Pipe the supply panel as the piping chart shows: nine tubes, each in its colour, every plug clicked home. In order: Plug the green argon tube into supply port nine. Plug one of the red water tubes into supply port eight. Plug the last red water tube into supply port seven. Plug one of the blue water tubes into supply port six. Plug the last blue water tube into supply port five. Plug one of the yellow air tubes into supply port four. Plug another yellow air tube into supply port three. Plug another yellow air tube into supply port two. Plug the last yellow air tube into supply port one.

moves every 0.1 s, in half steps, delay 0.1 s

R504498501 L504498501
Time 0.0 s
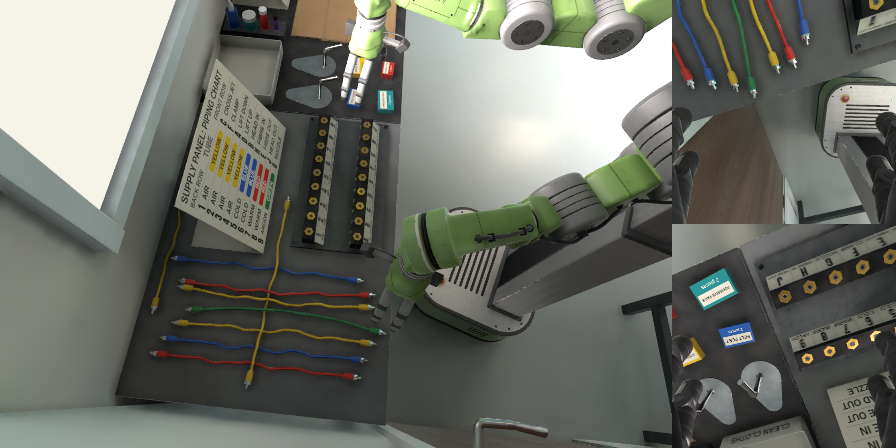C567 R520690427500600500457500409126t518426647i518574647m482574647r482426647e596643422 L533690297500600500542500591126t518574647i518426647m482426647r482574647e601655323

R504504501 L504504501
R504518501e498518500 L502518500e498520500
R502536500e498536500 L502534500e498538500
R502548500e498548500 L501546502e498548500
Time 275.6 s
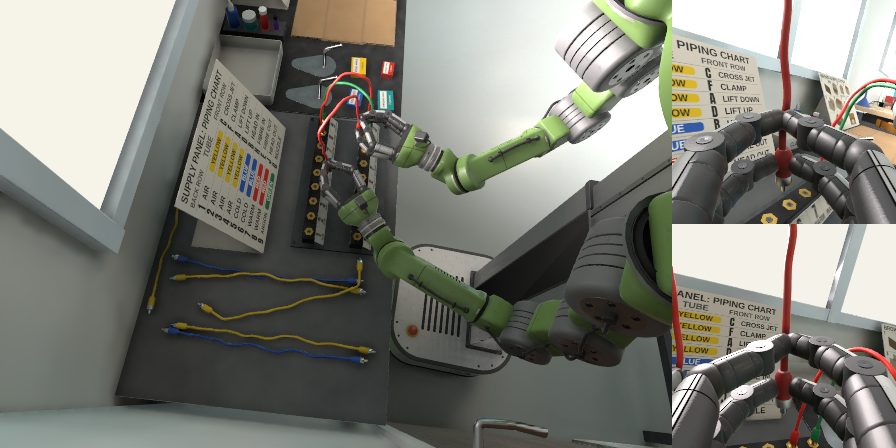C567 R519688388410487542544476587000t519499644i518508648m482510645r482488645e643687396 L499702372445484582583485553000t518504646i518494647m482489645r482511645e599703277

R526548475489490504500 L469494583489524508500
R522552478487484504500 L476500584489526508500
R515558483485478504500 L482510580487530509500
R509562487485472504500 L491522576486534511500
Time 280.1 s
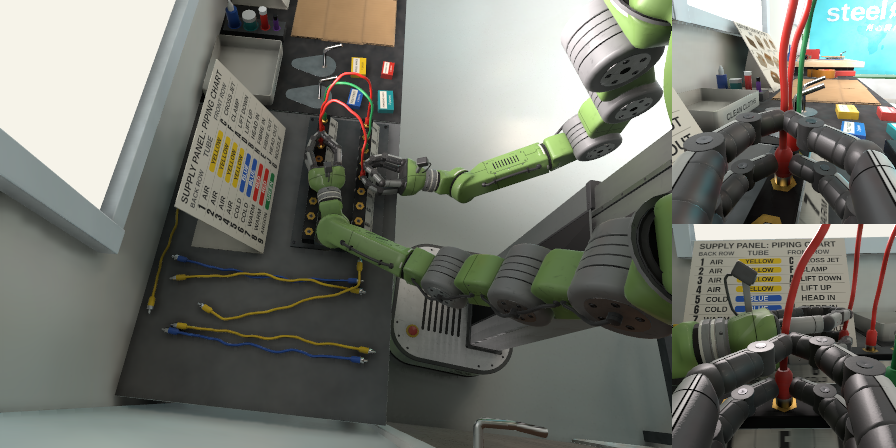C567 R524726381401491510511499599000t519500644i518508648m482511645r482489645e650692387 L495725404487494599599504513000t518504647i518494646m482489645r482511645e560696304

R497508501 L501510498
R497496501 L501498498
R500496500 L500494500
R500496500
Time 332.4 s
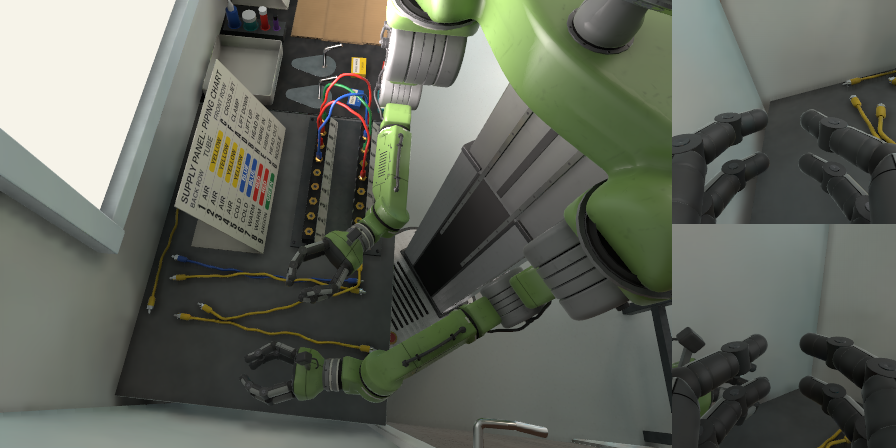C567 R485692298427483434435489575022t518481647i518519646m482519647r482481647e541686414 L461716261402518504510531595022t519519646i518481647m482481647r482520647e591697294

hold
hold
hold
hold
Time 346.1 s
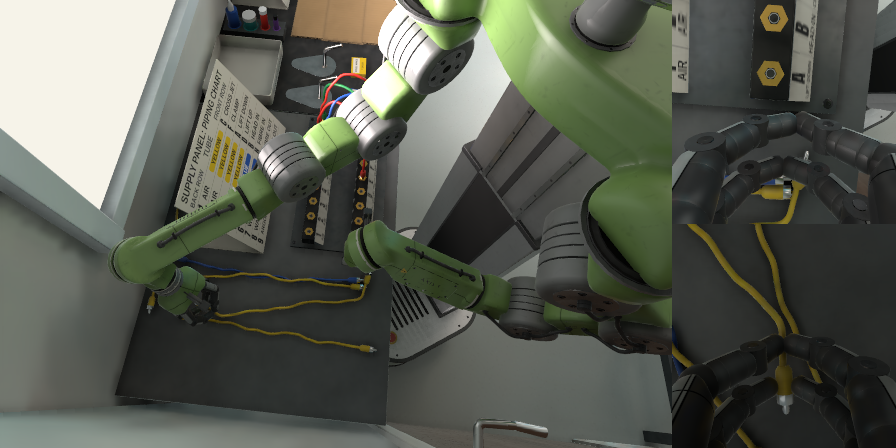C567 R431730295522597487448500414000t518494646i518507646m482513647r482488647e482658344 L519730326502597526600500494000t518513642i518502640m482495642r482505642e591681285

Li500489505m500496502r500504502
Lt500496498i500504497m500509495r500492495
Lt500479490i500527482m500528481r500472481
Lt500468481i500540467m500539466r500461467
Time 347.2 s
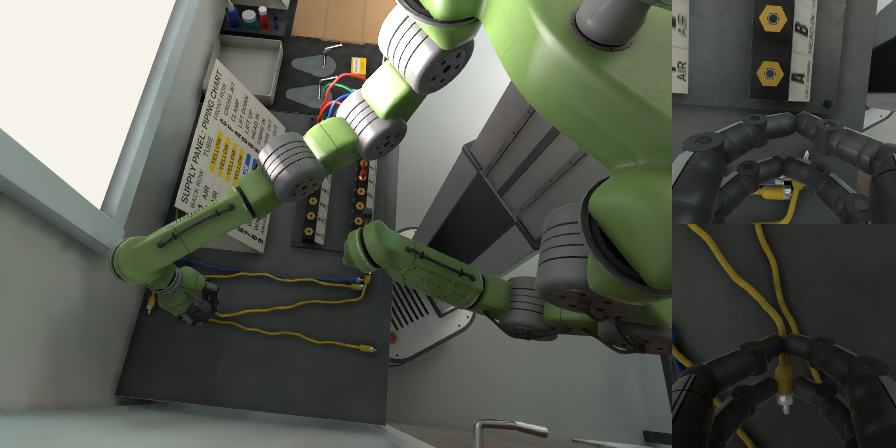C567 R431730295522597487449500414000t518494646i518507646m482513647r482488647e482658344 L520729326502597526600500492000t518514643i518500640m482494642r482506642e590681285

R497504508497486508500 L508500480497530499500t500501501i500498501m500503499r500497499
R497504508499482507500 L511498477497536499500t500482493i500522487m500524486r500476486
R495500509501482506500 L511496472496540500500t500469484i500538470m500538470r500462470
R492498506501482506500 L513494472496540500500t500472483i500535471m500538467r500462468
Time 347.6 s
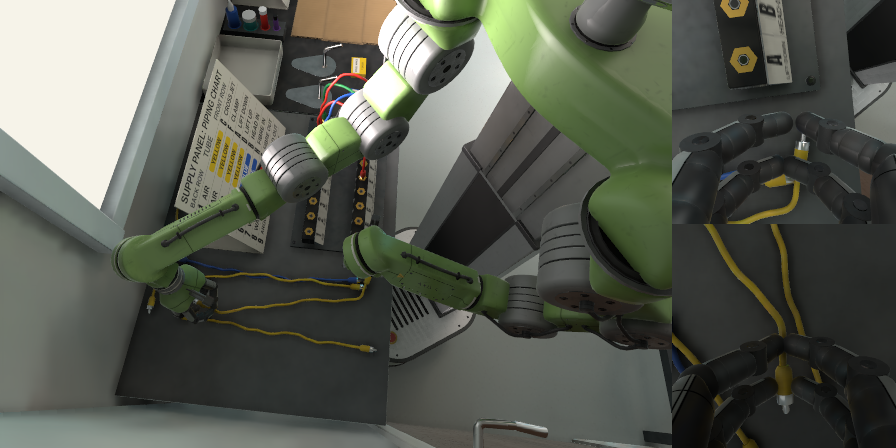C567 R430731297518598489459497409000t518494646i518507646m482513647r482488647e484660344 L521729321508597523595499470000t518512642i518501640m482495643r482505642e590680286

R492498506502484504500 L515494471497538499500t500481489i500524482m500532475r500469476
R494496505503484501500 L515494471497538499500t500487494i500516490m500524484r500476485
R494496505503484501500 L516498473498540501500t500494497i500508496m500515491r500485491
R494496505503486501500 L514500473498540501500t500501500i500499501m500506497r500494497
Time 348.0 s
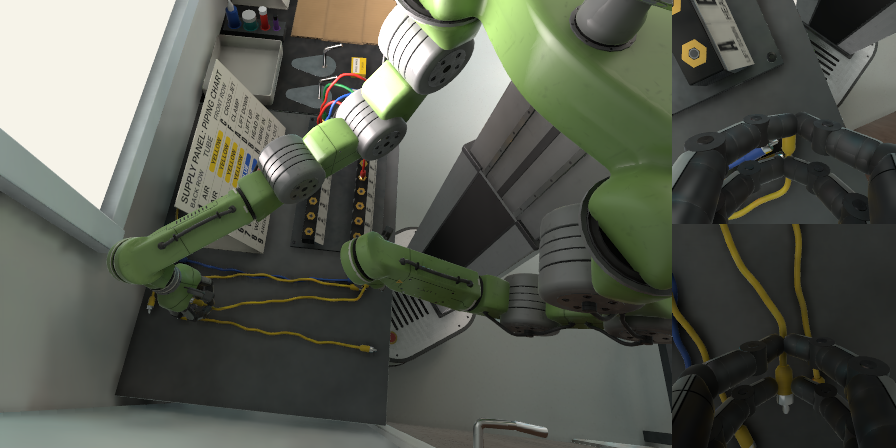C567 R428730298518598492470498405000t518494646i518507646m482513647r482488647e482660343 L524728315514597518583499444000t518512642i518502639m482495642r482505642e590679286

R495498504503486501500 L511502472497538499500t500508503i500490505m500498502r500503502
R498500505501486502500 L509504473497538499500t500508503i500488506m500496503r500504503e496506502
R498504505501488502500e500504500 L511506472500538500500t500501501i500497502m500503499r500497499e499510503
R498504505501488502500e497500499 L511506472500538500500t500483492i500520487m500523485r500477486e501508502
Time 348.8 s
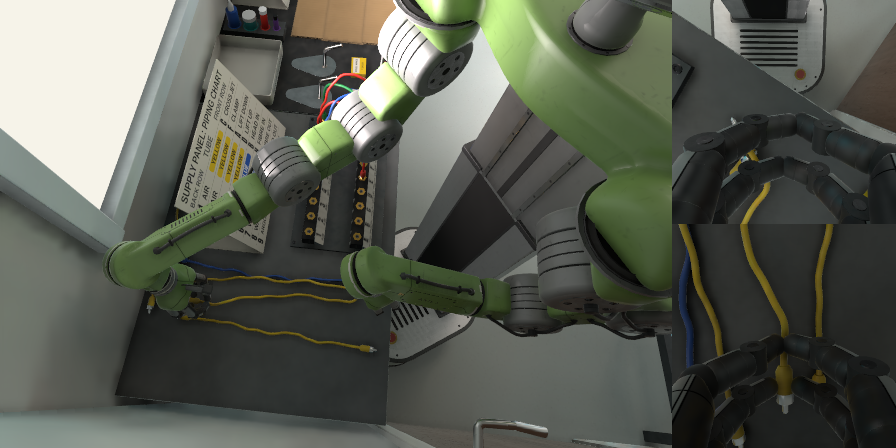C567 R426732300517599497488499401000t518494646i518507646m482513647r482488647e480659342 L529730303521597508539499408000t518511642i518502639m482496642r482505641e591681287

R500496504499490503500 L507500472501540502500t500494497i500508496m500515491r500485491
R503498505500490500500 L503500474499540503500t500501500i500500501m500507497r500494497
R500494504501490502500 L501500475499538503500t500508503i500491505m500498502r500503502
R502496504501490502500 L499502474498538501500t500509503i500489505m500496502r500504502e499500503
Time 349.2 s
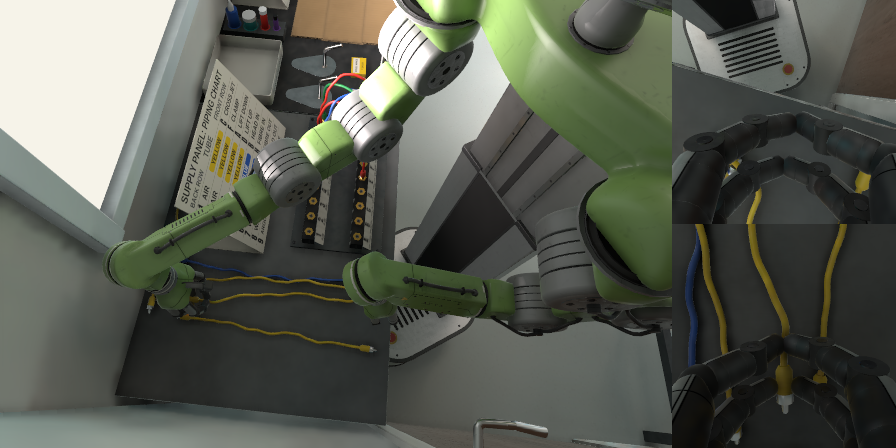C567 R426731300516599498495499400000t518494646i518507646m482513647r482488647e481661342 L530730297521598502512500401000t518514642i518501640m482495642r482506642e592680287

R502498504501492502500 L497504475498538501500t500502501i500496501m500502499r500497499e499496503
R502500504500492500500 L498506477501538502500t500484493i500520487m500521486r500478486e501500502
R502506504500492500500e497500499 L500510478501540502500t500470483i500536471m500537470r500463471e503510501
R502510504500492500500 L502514477498540501500t500473483i500534472m500537468r500464469
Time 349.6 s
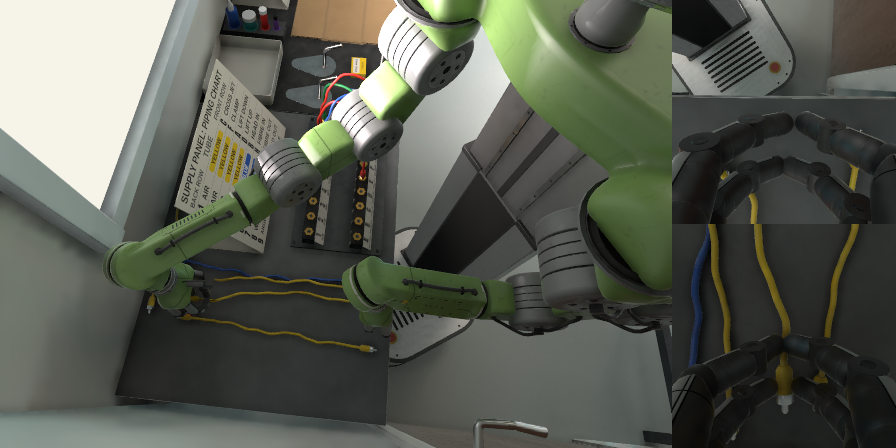C567 R425731301516599500501499400000t518494646i518507646m482513647r482488647e481661342 L529731291521598497484501401000t518512642i518502639m482495642r482505642e593680288

R504516503500494500500 L502518477498540501500t500481490i500524483m500530477r500470478
R504522503500494500500e499502498 L505522478500538500500t500488494i500516490m500523485r500478485e507520501
R504528503 L504528485500528500500t500494497i500507496m500515492r500486492
R503530501 L504530494498516501500t500501500i500499501m500507497r500494498
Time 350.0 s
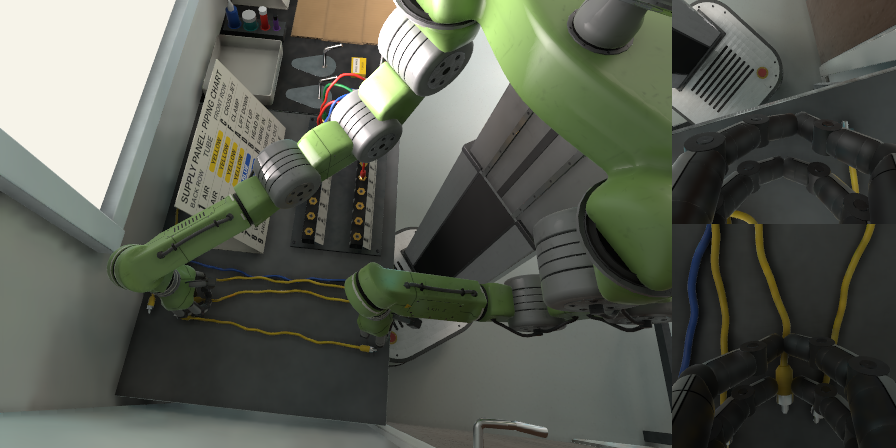C567 R426736301516599500506499400000t518494646i518507646m482513647r482488647e480661342 L530735286519598492457500410000t518512642i518503639m482495641r482505641e594684288

R503520501 L502520499498508501500t500508503i500490506m500497503r500503503
L501508502t500509503i500488506m500496503r500504503
Lt500501501i500497502m500502499r500497499
Lt500483493i500520487m500523486r500477486
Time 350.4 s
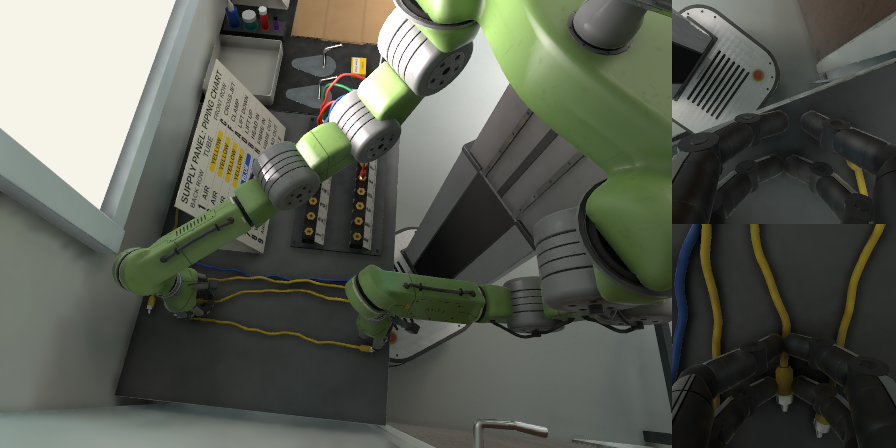C567 R426739301516599500506499400000t518494646i518507646m482513647r482488647e480662341 L530739285518598490452500412011t518520645i518494644m482492644r482508644e595687288

Lt500470484i500537471m500538470r500462471
R501500502 Lt500473484i500534472m500538469r500462469
Re503510501 Lt500481490i500524483m500531477r500469477
Lt500488494i500515490m500523485r500477485
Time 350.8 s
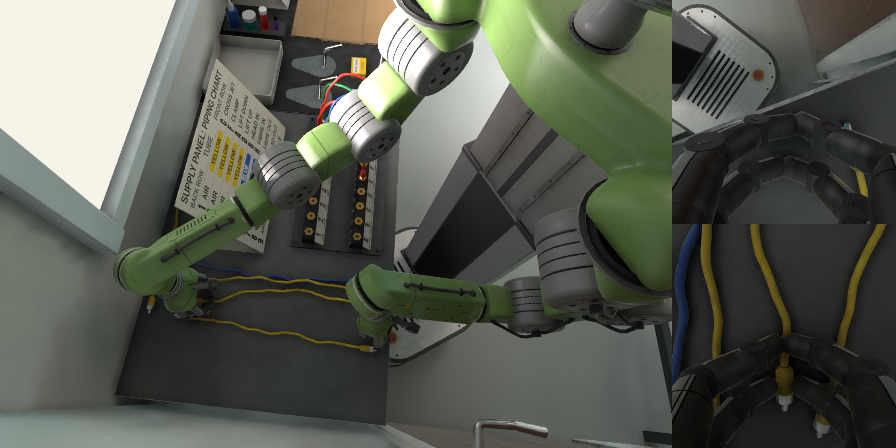C567 R426739301516599500506499400000t518494646i518507646m482513647r482488647e480662341 L530739286518598490453500412000t518512642i518503639m482496642r482505642e595687288

Lt500495497i500507496m500515491r500486491
Lt500501500i500499501m500506497r500494497
Lt500508503i500489505m500496502r500503502
Lt500508503i500489506r500504503
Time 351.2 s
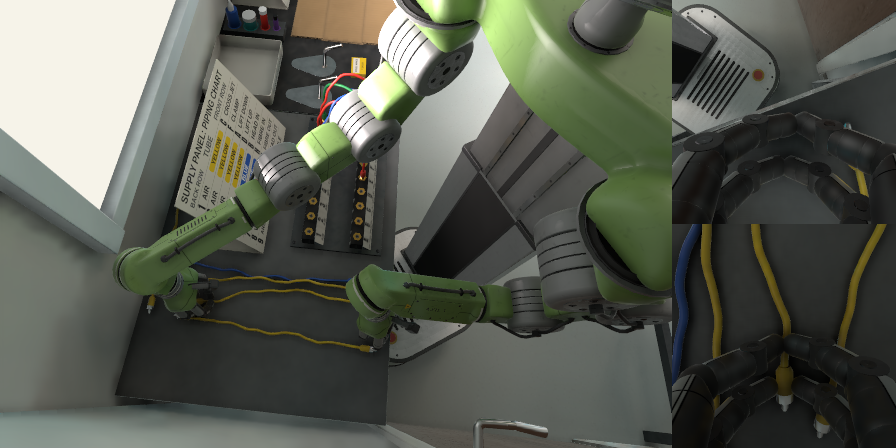C567 R426739301516599500506499400000t518494646i518507646m482513647r482488647e480663342 L530739286518598490453500412000t518514642i518501640m482495642r482506642e595687288

Lt500503501i500495502m500501500r500499500
Lt500484493i500519488m500522487r500479487
Lt500471484i500537472m500537472r500463471
Lt500471483i500536471m500538468r500462468
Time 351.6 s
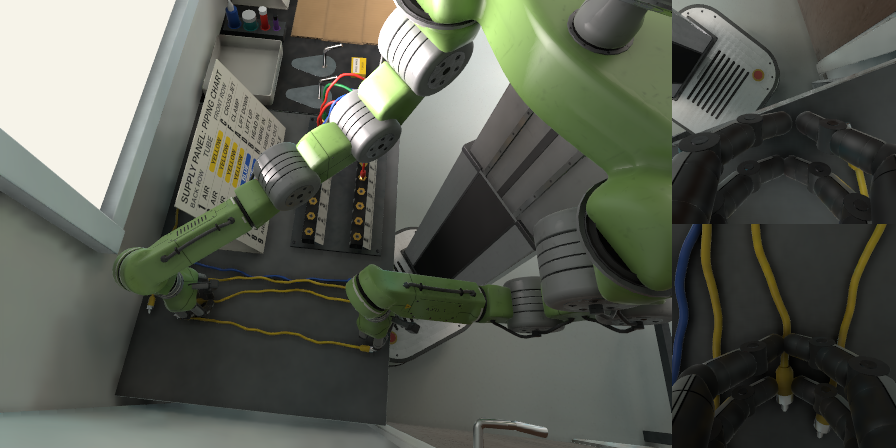C567 R426739301516599500506499400000t518494646i518507646m482513647r482488647e480663342 L530739286518598490453500412000t518512642i518501640m482495642r482506642e595687288

Lt500481489i500525482m500531476r500468476
Lt500487493i500516489m500523484r500476484
Lt500494497i500508495m500515491r500484491
Lt500501500i500499501m500506497r500493497
Lt500507503i500490505m500497502r500503502
Lt500508503i500489506m500496503r500504503
Lt500501501i500497502m500503499r500498499
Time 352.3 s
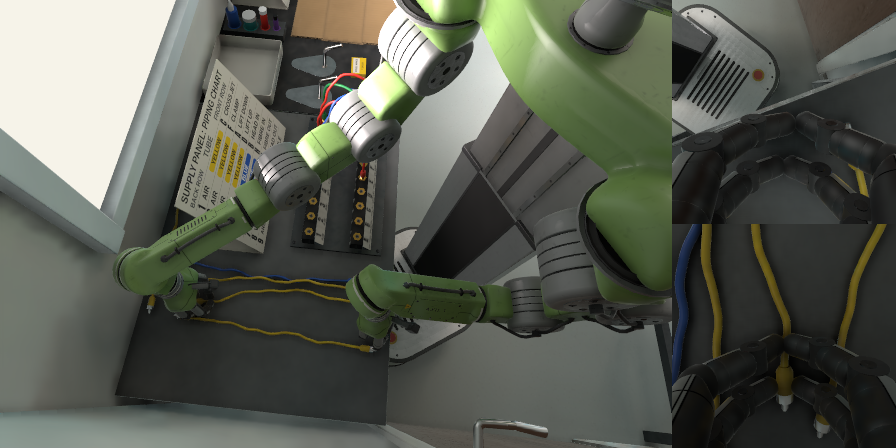C567 R426739301516599500506499400000t518494646i518507646m482513647r482488647e480663342 L530739286518598490453500412003t518516644i518498642m482493643r482507643e595687288

Lt500484493i500520488m500523486r500477486
Lt500470484i500537471m500538470r500462470
Lt500473484i500534471m500538468r500462469
Lt500480489i500525481m500531476r500469476
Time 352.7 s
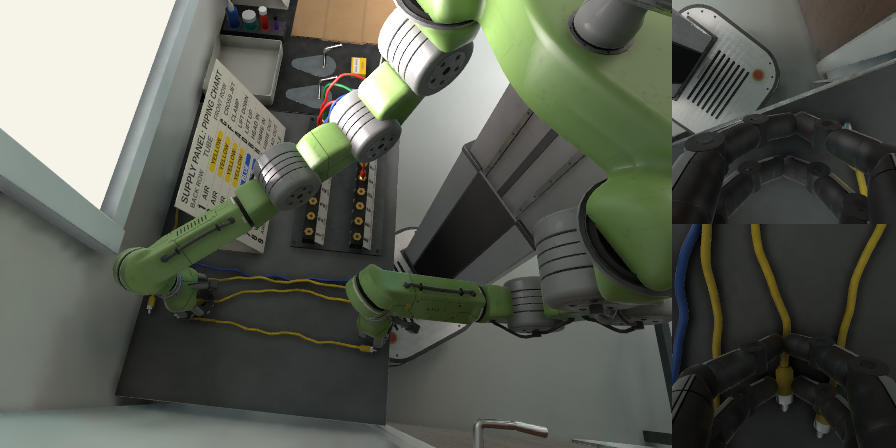C567 R426739301516599500506499400000t518494646i518507646m482513647r482488647e480663342 L530739286518598490453500412000t518512642i518502639m482496642r482505642e595687288

Lt500487493i500517489m500524484r500476484
Lt500494497i500509495m500515491r500485491
Lt500501500i500500501m500507497r500494497
Lt500508503i500490505m500497502r500503502
Lt500508502i500489505m500496502r500504502
Lt500502500i500496501m500502499r500497499
Lt500484493i500520487m500523486r500477486
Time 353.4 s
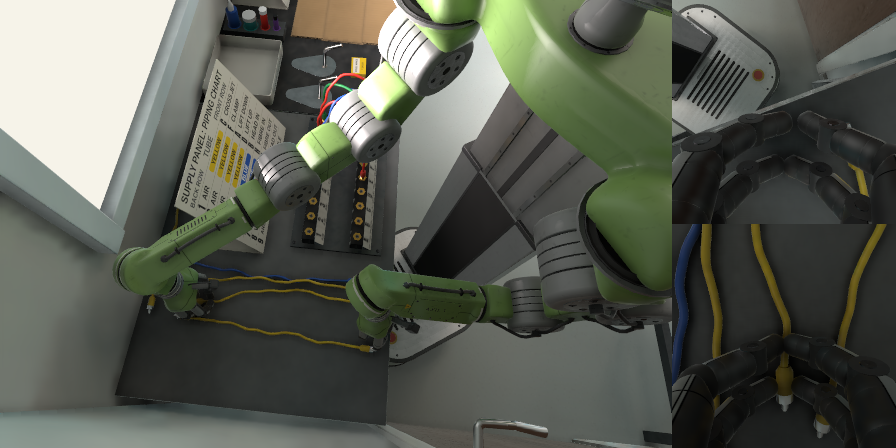C567 R426739301516599500506499400000t518494646i518507646m482513647r482488647e480663342 L530739286518598490453500412007t518518645i518496643m482493644r482508643e595687288

Lt500471484i500536471m500538470r500462471
Lt500473484i500534472m500538468r500462469
Lt500481489i500524482m500531475r500469476
Lt500488494i500516490m500524484r500477485
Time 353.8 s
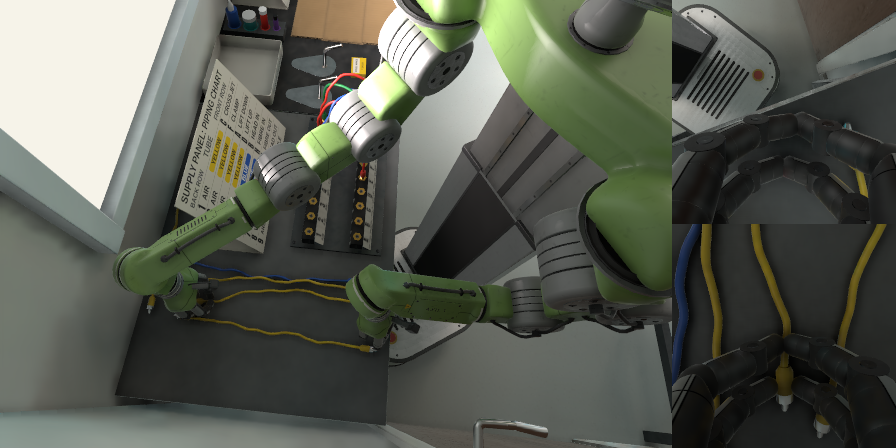C567 R426739301516599500506499400000t518494646i518507646m482513647r482488647e480663342 L530739286518598490453500412000t518513642i518502639m482495642r482505642e595687288

Lt500494497i500507496m500516491r500485491
Lt500501501i500499501m500507497r500494497
Lt500508503i500490505m500497502r500503502
Lt500509503i500488506m500496503r500504503
Lt500504502i500493504m500499501r500501501
Lt500486494i500517490m500520488r500480488
Lt500471485i500536473m500536472r500464473
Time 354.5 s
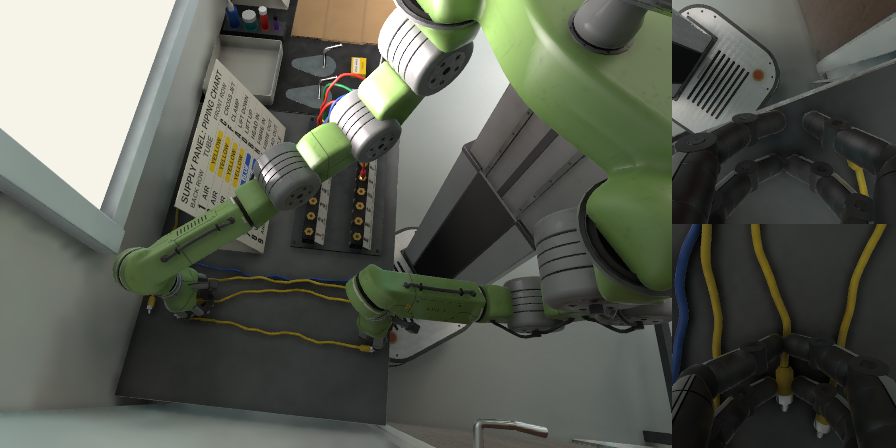C567 R426739301516599500506499400000t518494646i518507646m482513647r482488647e480663342 L530739286518598490453500412012t518521645i518492644m482492644r482509644e595687288

Lt500470482i500537469m500538467r500462468
Lt500479488i500526480m500533474r500467475
Lt500486493i500518488m500525483r500475483
Lt500493496i500510494m500517489r500483490
Lt500500499i500501500m500508496r500492496
Lt500507502i500492504m500499501r500501501
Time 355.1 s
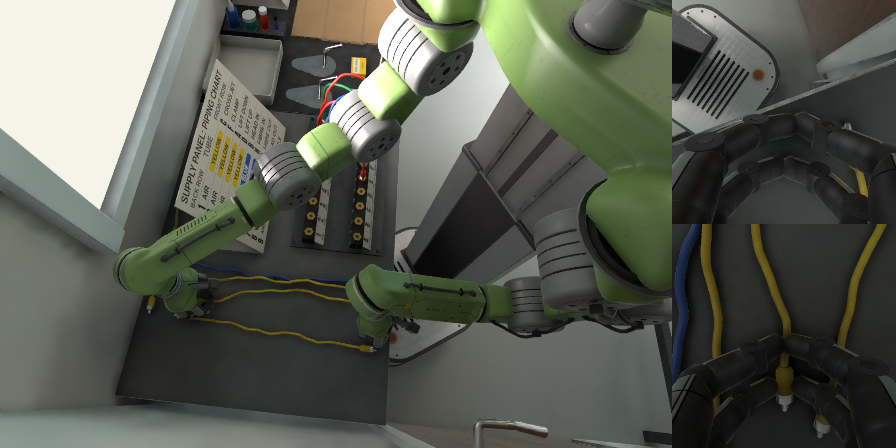C567 R426739301516599500506499400000t518494646i518507646m482513647r482488647e480663342 L530739286518598490453500412000t518513642i518502639m482495642r482505642e595687288

Lt500509503i500488506m500496503r500504503
Lt500504502i500493503m500501500r500500501
Lt500486494i500517489m500520487r500481488
Lt500471485i500535473m500536472r500464472
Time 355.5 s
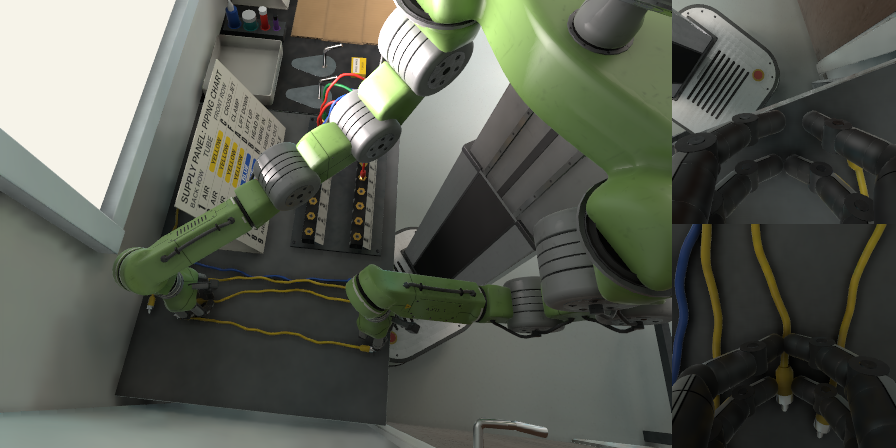C567 R426739301516599500506499400000t518494646i518507646m482513647r482488647e480663342 L530739286518598490453500412010t518519644i518494644m482493644r482507644e595687288

Lt500471483i500536471m500537468r500463468
Lt500480489i500524482m500531476r500469476
Lt500487493i500516489m500523484r500477484
Lt500494497i500508495m500515491r500484491
Lt500501500i500500501m500507497r500493497
Lt500507503i500491505m500498502r500501502
Lt500509503i500488506m500496503r500504503
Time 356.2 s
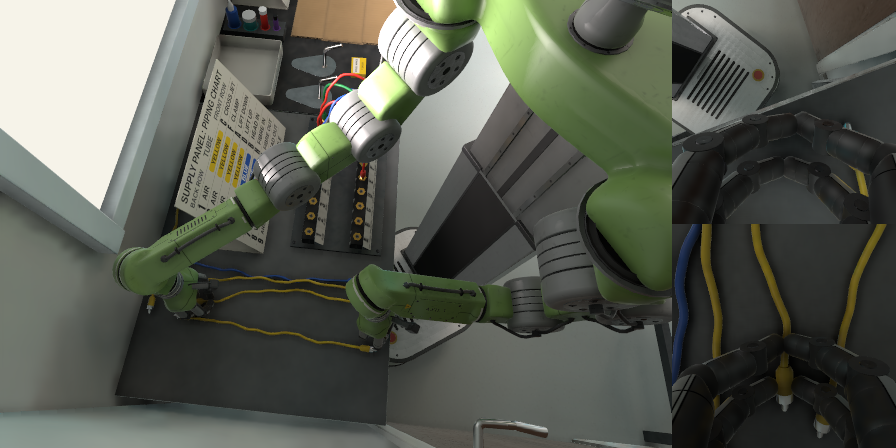C567 R426739301516599500506499400000t518494646i518507646m482513647r482488647e480663342 L530739286518598490453500412000t518513642i518502639m482495641r482506642e595687288

Lt500504501i500493503m500500501r500499500
Lt500486494i500517490m500520488r500480488
Lt500471485i500536473m500536472r500464472
Lt500471483i500536470m500537467r500463468
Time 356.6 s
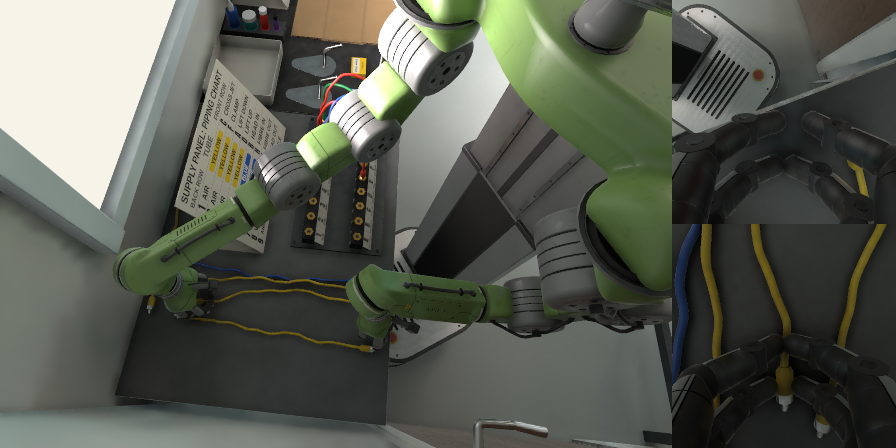C567 R426739301516599500506499400000t518494646i518507646m482513647r482488647e480663342 L530739286518598490453500412004t518516643i518496642m482494643r482506642e595687288

Lt500481489i500525481m500531475r500469476
Lt500487494i500517489m500524484r500477485
Lt500494497i500508495m500516491r500485491
Lt500501500i500500501m500508497r500493497
Lt500508503i500491505m500498502r500502502
Lt500509503i500488506m500496503r500504503
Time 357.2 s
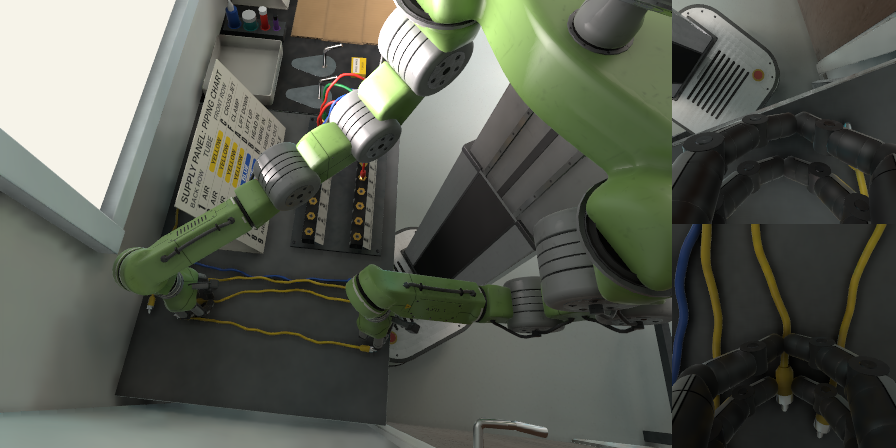C567 R426739301516599500506499400000t518494646i518507646m482513647r482488647e480663342 L530739286518598490453500412000t518514642i518501640m482495642r482506642e595687288

Lt500504501i500493502m500501500r500500501
Lt500486494i500517489m500520488r500480488
Lt500471484i500536472m500536471r500464472
Lt500471484i500536471m500537468r500463468
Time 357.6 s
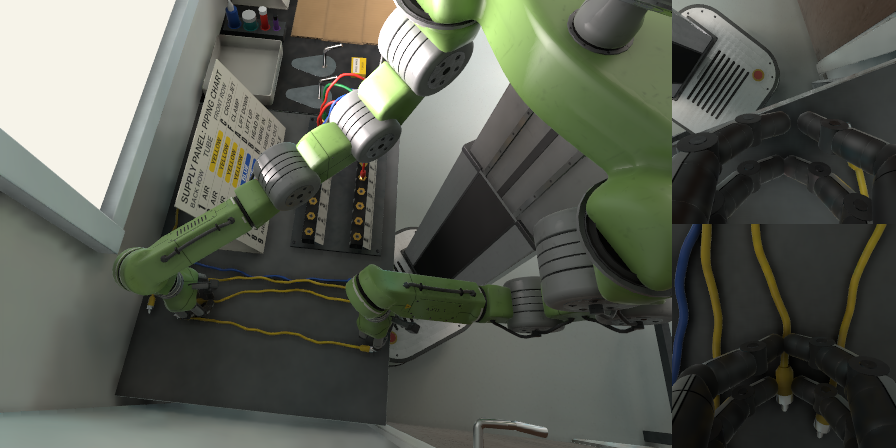C567 R426739301516599500506499400000t518494646i518507646m482513647r482488647e480663342 L530739286518598490453500412000t518513642i518501639m482495642r482506642e595687288

Lt500481489i500524482m500531475r500469475
Lt500487494i500516490m500523484r500477484
Lt500494497i500508496m500515491r500484491
Lt500501500i500499501m500507497r500493497
Lt500508503i500490505m500498502r500501502
Lt500509503i500488506m500496503r500504503
Lt500502501i500496502m500502499r500498499
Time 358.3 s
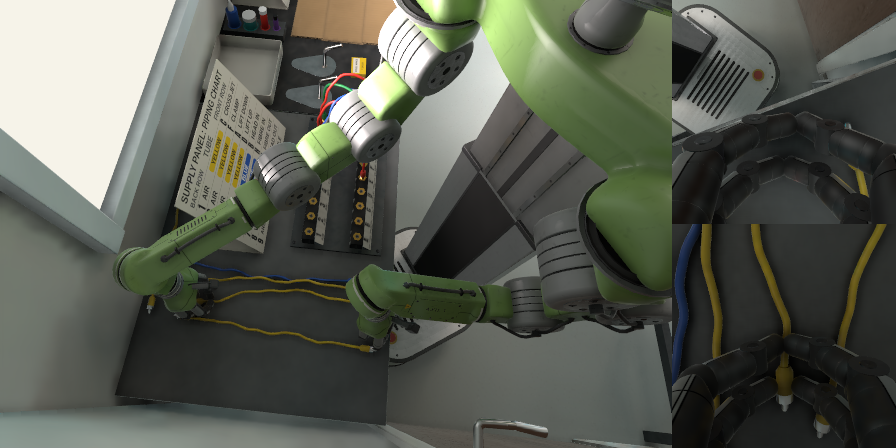C567 R426739301516599500506499400000t518494646i518507646m482513647r482488647e480663342 L530739286518598490453500412000t518515643i518500640m482494642r482506642e595687288

Lt500484493i500520488m500521486r500479486
Lt500470483i500537471m500537470r500463470
Lt500472483i500534471m500536469r500463469
Lt500481489i500524482m500530477r500470477
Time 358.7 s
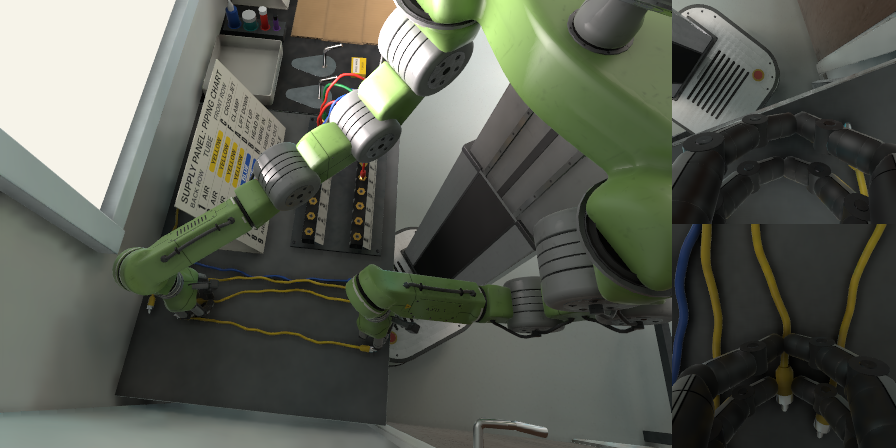C567 R426739301516599500506499400000t518494646i518507646m482513647r482488647e480663342 L530739286518598490453500412000t518512642i518502639m482495641r482505641e595687288

Lt500487494i500516490m500522486r500478486
Lt500494497i500508496m500515492r500485492
Lt500501501i500499501m500506498r500494498
Lt500508503i500490505m500497503r500503503
Lt500509503i500488506m500496503r500504503
Lt500501501i500497502m500503500r500498500
Lt500483493i500520488m500523486r500477486
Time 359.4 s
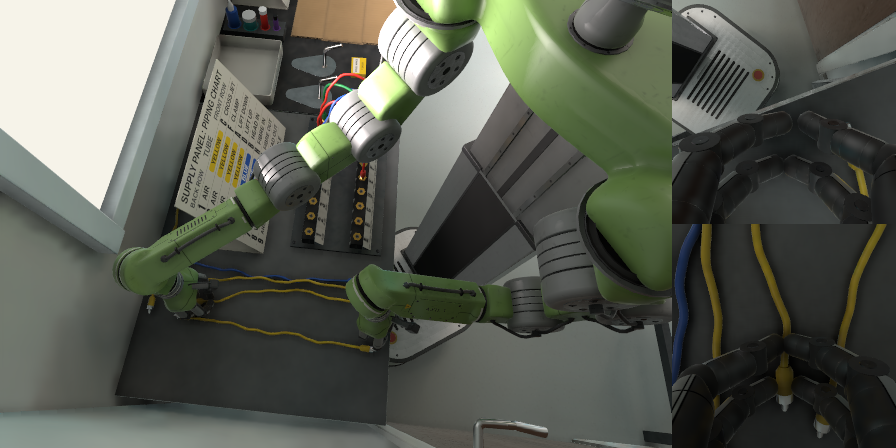C567 R426739301516599500506499400000t518494646i518507646m482513647r482488647e480663342 L530739286518598490453500412008t518519644i518495643m482493644r482508644e595687288

Lt500470484i500538471m500538470r500462470
Lt500473484i500534471m500538468r500462468
Lt500481489i500525481m500531476r500468476
Lt500487493i500516489m500524484r500476484
Lt500494497i500508495m500515491r500485491
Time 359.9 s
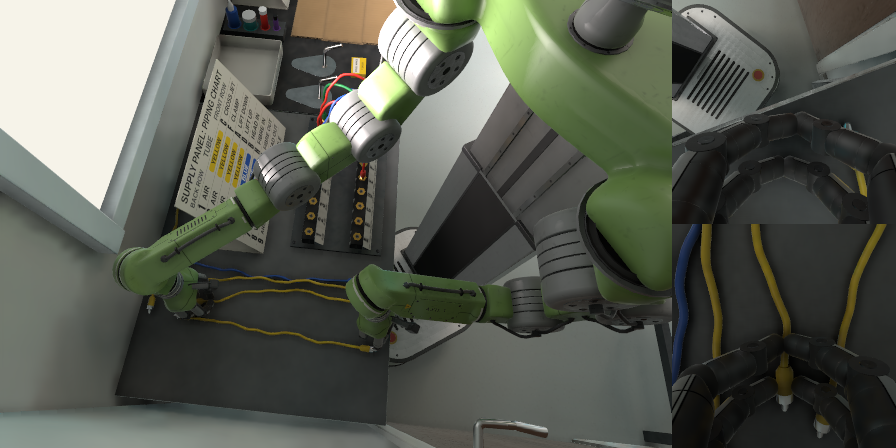C567 R426739301516599500506499400000t518494646i518507646m482513647r482488647e480663342 L530739286518598490453500412000t518512642i518502639m482495642r482505642e595687288

Lt500501500i500499501m500506497r500493497
Lt500508503i500490505m500497502r500502502
Lt500508502i500489505m500496502r500504502
Lt500501501i500497502m500503499r500498499
Lt500483493i500521488m500522486r500479486
Lt500470484i500537471m500537470r500463471
